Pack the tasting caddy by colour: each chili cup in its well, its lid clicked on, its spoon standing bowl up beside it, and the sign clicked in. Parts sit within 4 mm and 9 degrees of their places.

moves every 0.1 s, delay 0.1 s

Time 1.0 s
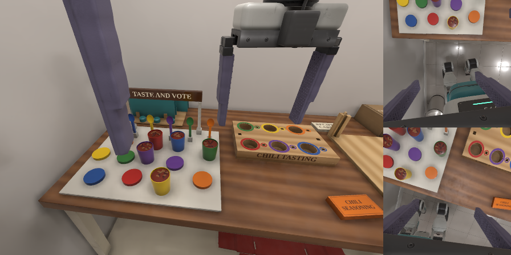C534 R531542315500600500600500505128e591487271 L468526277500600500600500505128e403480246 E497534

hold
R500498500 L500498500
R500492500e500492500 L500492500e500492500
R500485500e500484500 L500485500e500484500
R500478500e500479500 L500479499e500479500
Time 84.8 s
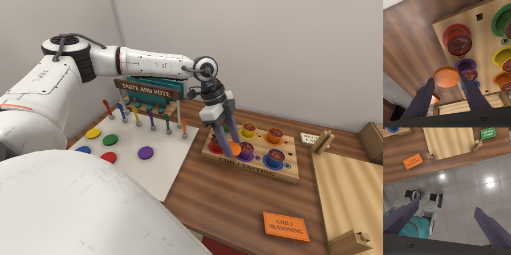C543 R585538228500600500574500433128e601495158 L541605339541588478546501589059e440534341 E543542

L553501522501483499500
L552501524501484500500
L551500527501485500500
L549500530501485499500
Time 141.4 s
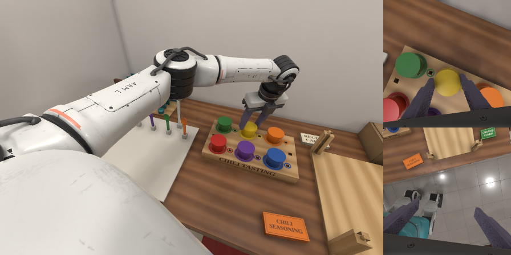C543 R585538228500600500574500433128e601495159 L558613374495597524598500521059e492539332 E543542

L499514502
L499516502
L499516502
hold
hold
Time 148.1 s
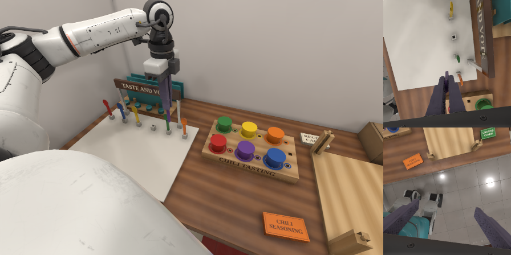C543 R585538228500600500574500433128e601495158 L482585366499600501534500594008e417532333 E543542

L548500476e532491512
L549500477
L549500478500499499500
L549500479
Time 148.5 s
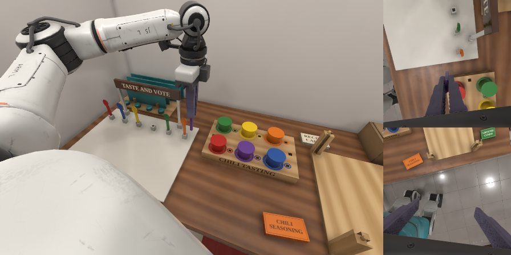C543 R585538228500600500574500433128e601495158 L503586355499600500534500594008e431528339 E543542

L550500481
L550500482500500500500
L551500483e548493499
L551500486
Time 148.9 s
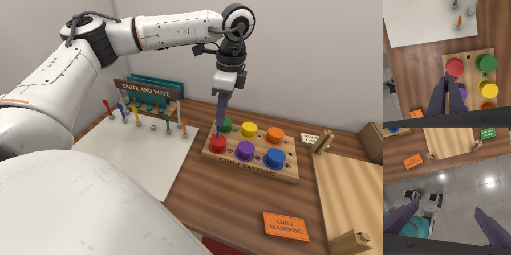C543 R585538228500600500574500433128e601495158 L528586346498600500533500594008e457526341 E543542

L552500489
L551505493
L549512496
L538527499
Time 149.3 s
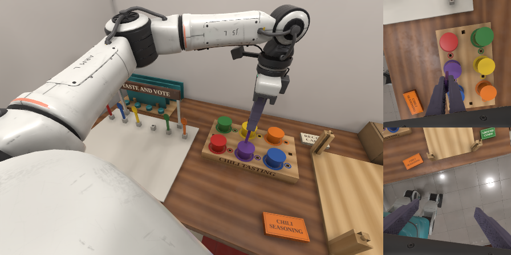C543 R585538228500600500574500433128e601495158 L548586342498600500533501594008e474525338 E543542

L525539500
L511537501
L503527501
L500514501
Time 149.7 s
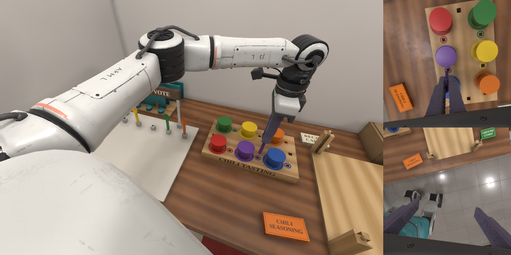C543 R585538228500600500574500433128e601495158 L560600341498600500533501594008e486532334 E543542

hold
hold
hold
L500502501
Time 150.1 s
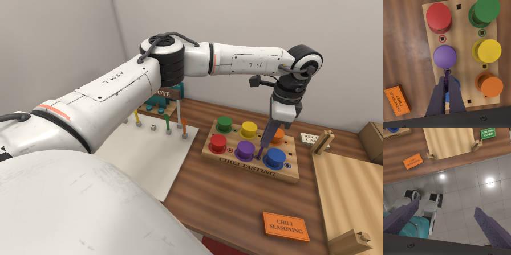C543 R585538228500600500574500433128e601495158 L560603341499600500534500594008e486533335 E543542

L500504501
L500506500
L500508500
L500511500
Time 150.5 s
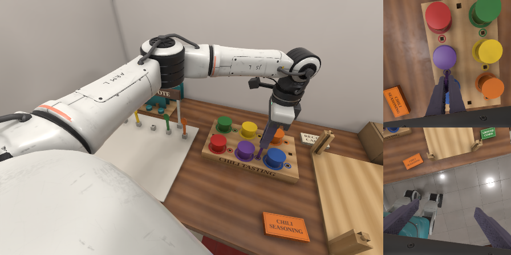C543 R585538228500600500574500433128e601495158 L560605341499600500533500594008e486534335 E543542

L500514500
L500514500
L500511500
L501506500
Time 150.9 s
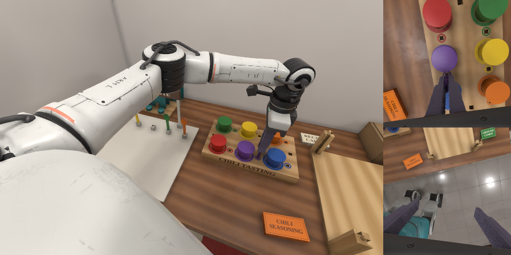C543 R585538228500600500574500433128e601495158 L560611341499600500533500594008e486537335 E543542

hold
hold
hold
L500501500500500500516
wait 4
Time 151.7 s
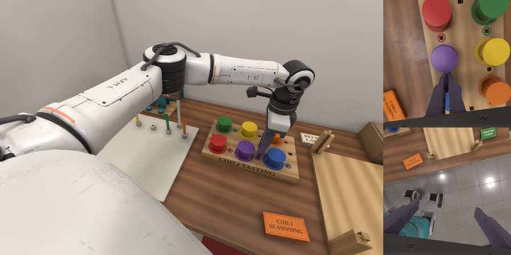C543 R585538228500600500574500433128e601495158 L560612341499600500533500594016e486538335 E543542

hold
hold
hold
hold
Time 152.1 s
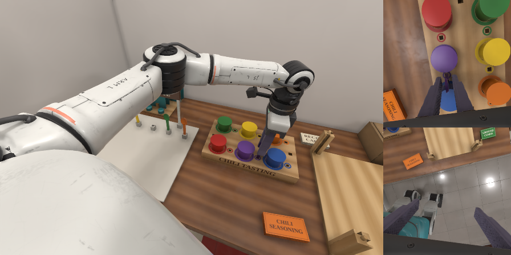C543 R585538228500600500574500433128e601495158 L560612341499600500533500594024e486538335 E543542

L500491500
L499480500
L495470502
L488468506
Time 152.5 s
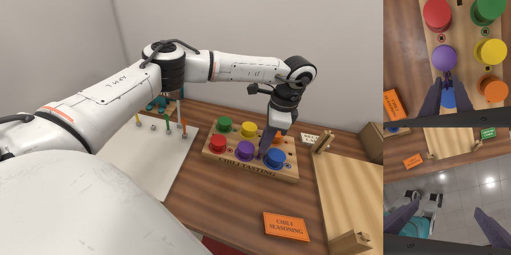C543 R585538228500600500574500433128e601495158 L560608341499600501533500594024e486536335 E543542

L473478514
L460491520
L453497523499500500500e456497513
L453498523e456498510
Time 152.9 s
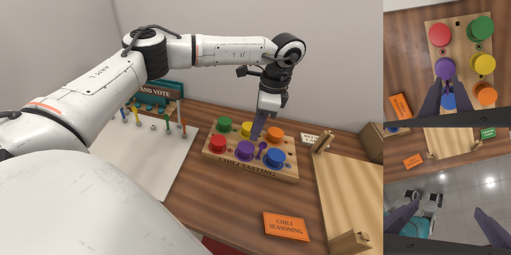C543 R585538228500600500574500433128e601495158 L549598347499600501533500594024e475531339 E543542

L453498522e455497506
L453498522e457498503
L454498523e459503501
L454498523e462502499
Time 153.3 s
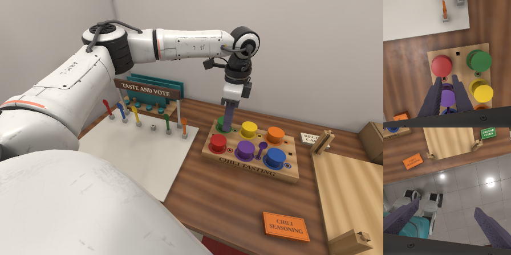C543 R585538228500600500574500432128e601495158 L528597357500600500533500594024e455530342 E543542

L453498523
L453497523
L455497522500501500500
L457499521
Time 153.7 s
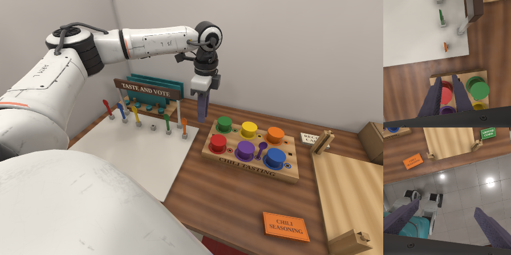C543 R585538228500600500574500433128e601495158 L508596367500600500533500594024e437531341 E543542

L468502516
L482504509
L493503504
L498502501
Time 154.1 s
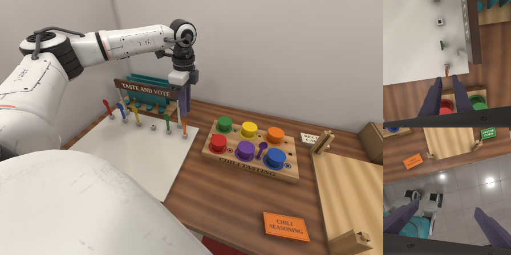C543 R585538228500600500574500433128e601495158 L494597374500600500534500594024e428533338 E543542

hold
L500500500
L500501500
L501507500
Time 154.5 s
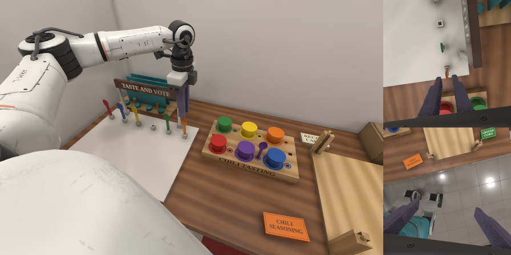C543 R585538228500600500574500433128e601495158 L493597374500600500534500594024e427533338 E543542

L501516499
L500523499
L500527500
L500525500
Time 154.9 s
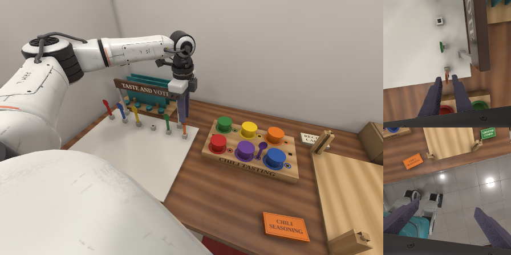C543 R585538228500600500574500433128e601495158 L493605374499600500534500594024e427535338 E543542

L500520500
L500513500
L500508500
hold
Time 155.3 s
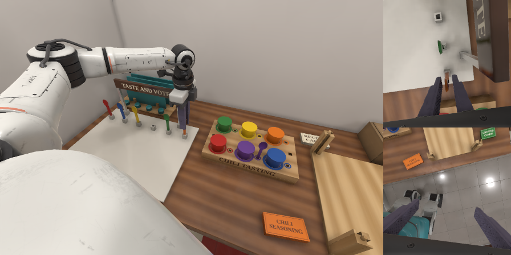C543 R585538228500600500574500433128e601495158 L493613374500600500534500594024e428538338 E543542

hold
L500499500500500500484
L500500500
hold
hold
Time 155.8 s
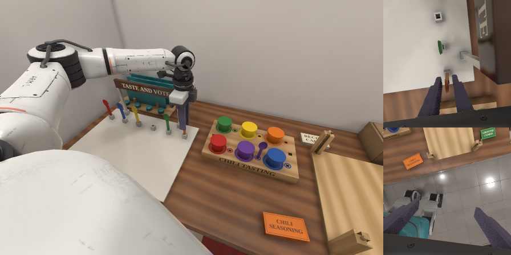C543 R585538228500600500574500433128e601495158 L493613374499600500534500594018e428538338 E543542

hold
hold
hold
L500500500500500500497
hold
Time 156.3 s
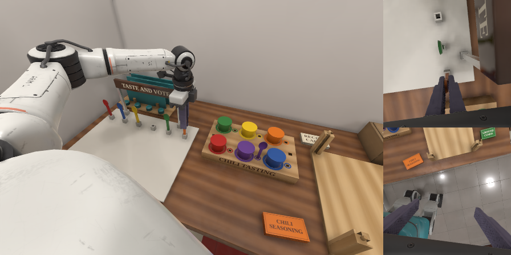C543 R585538228500600500574500433128e601495158 L493613374499600500534500594008e428538338 E543542

hold
L500491500
L500480500500499500500e499490499
L502468500500497500500
L505460500500495500500
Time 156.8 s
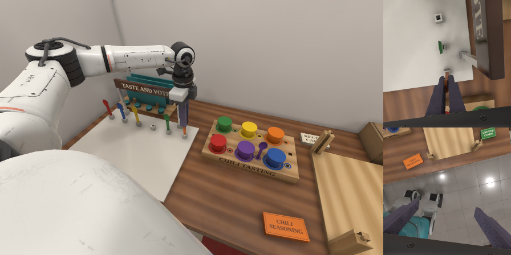C543 R585538228500600500574500433128e601495158 L493609374499600500534500594008e427536338 E543542

L514457501500491500500
L525459503500488500500
L539471503500486501500
L548484504500486501500
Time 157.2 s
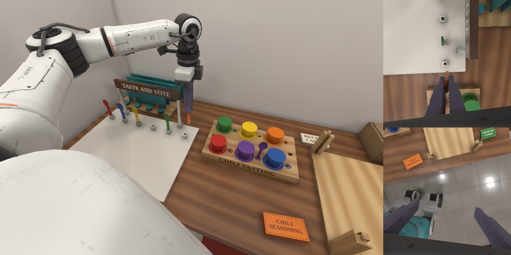C543 R585538228500600500574500433128e601495158 L499591374500600500521500598008e433531339 E543542

L551494504500487500500
L549499504500488500500
L538501503500491500500
L526500503501494499500
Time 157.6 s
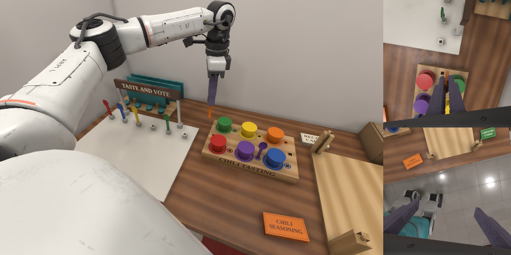C543 R585538228500600500574500433128e601495158 L520587376499600499501501600008e455528342 E543542

L513500502
hold
hold
hold
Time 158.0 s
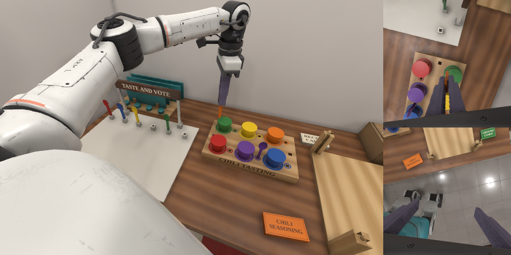C543 R585538228500600500574500433128e601495158 L528587377499600500496500600008e463528341 E543542

B500500496
B500500484
B500500468
L502500499 B500500454
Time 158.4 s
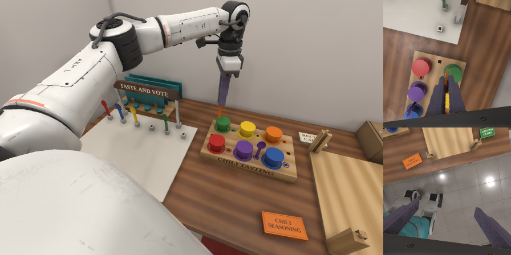C543 R585538228500600500574500433128e601495158 L528587377500600500496500600008e462528341 E543542

R501500498 B500500443
L501500499 B500500435
L501500500 B500500433
B500500436
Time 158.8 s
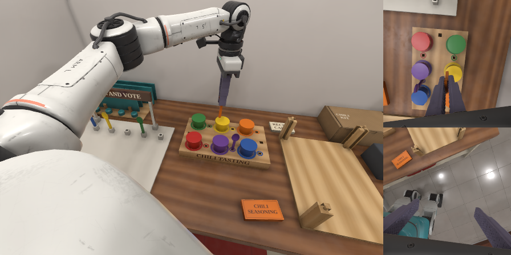C543 R585538227500600500574500432128e601495158 L528587377500600500496500600008e463528341 E543542

L500500500 B500500443
B500500454
B500500468
R499500501 L499500501 B500500484
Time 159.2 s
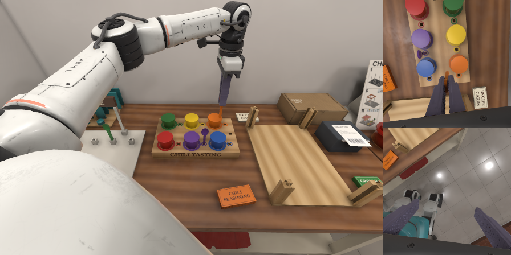C543 R585538227500600500574500433128e601495158 L528587377499600500496500600008e463528341 E543542

R499500502 L497500501
hold
hold
hold
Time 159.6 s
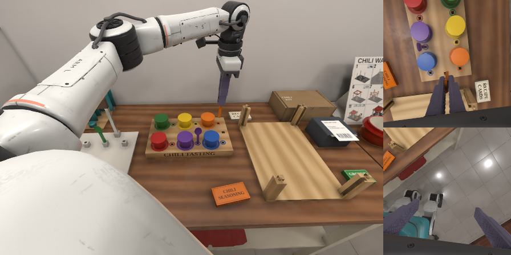C543 R585538228500600500574500433128e601495158 L527587377500600500496500600008e462528341 E543542

L502507506
L503517514
L504528522
L506533526
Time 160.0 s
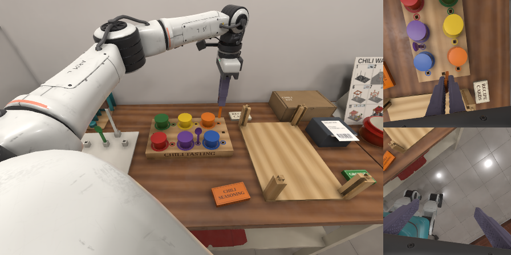C543 R585538228500600500574500433128e601495158 L528592381500600499496501600008e467531341 E543542

L505529521
L503521514
L501511507
L501503502
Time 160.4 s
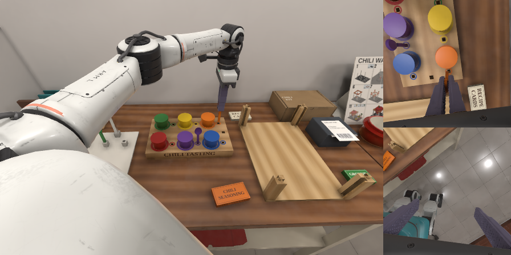C543 R585538228500600500574500433128e601495158 L530603388499600499496501600008e474535339 E543542

hold
hold
L500502500
L500505500
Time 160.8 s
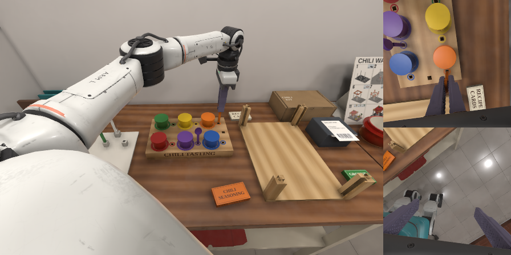C543 R585538228500600500574500433128e601495158 L530604389500600500496500600008e474536339 E543542

L500507500
L500508500
L501511500
L500514500
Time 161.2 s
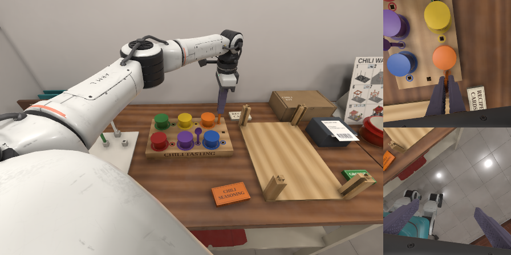C543 R585538228500600500574500433128e601495158 L530607389500600500496500600008e474537339 E543542

L500514499
L500511500
L500506500
hold
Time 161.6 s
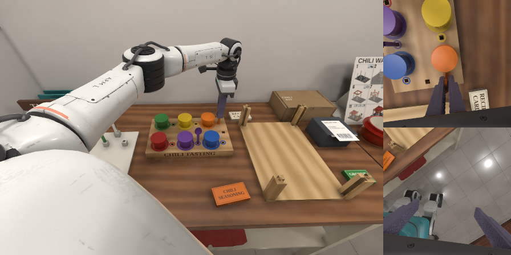C543 R585538228500600500574500433128e601495158 L530612389500600500496500600008e474540339 E543542

hold
L500502500500500500516
hold
hold
hold
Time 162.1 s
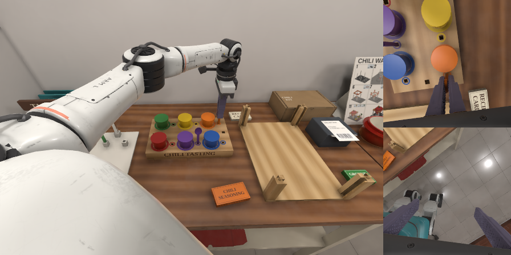C543 R585538228500600500574500433128e601495158 L530612389500600500496500600016e474540339 E543542

hold
hold
hold
hold
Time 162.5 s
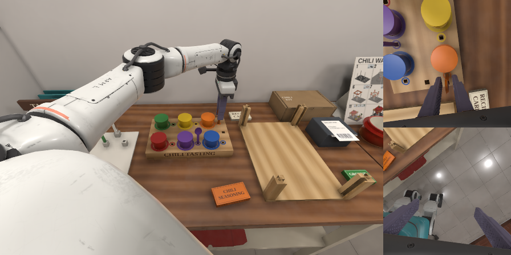C543 R585538228500600500574500433128e601495158 L530613389500600500496500600024e474540339 E543542

hold
hold
L500490500
L499479500
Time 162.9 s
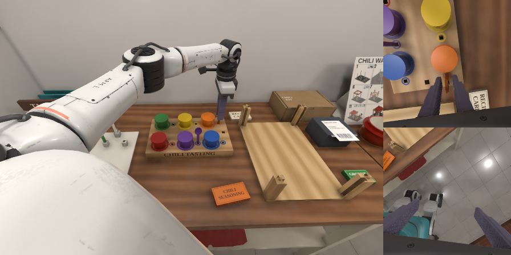C543 R585538228500600500574500433128e601495158 L530612389500600500496500600024e474540339 E543542

L494470497
L486469493
L472479486
L458492480
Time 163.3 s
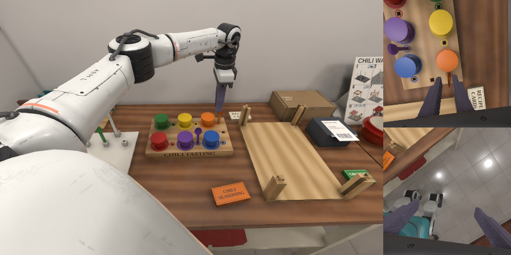C543 R585538228500600500574500433128e601495158 L526600387500600501496499600024e468534341 E543542

L451498478
L450499478
L450500480
L449500483
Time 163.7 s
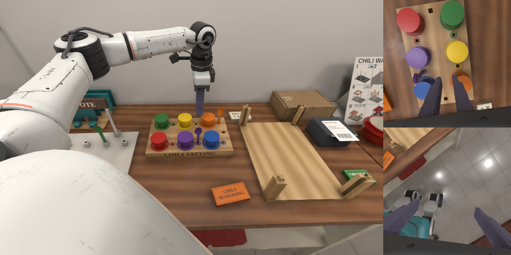C543 R585538228500600500574500433128e601495158 L505599377500600501496499600024e442533341 E543542

L448499485
L448499486
L448499487
L448499488
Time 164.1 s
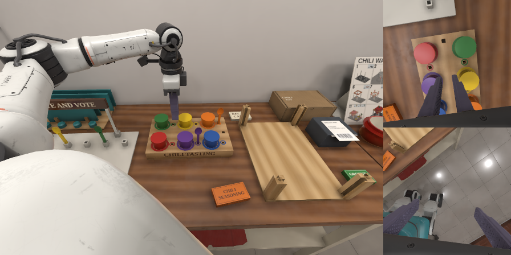C543 R585538228500600500574500433128e601495158 L482598371500600501496499600024e419535335 E543542

L448499489
L448499490
L447499490
L447499491
